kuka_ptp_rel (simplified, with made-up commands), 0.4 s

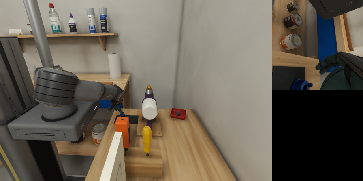R joints 57 78 67 138 -67 28 -82, 287 195 57, 31 26 -91, -65 76 0, 64, tips 13 1 105, 17 78 105, 4 77 105. Torso joints 564. Base. Camera 452 -500 486, -8 92 -38, 100 7 -2

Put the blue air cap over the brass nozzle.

PTP_REL {A1 -1.73, A2 0.86, A3 -1.44, A4 -1.68, A5 -0.73, A6 -0.69, A7 -0.15}
GRIP(57.2)
SET_thumb({thumb_x -0.4, thumb_y 4.7, thumb_z 0.1})
SET_index({index_x 0.1, index_y -5.4, index_z 0.1})
SET_middle({middle_x -0.1, middle_y -6.8, middle_z -0.3})
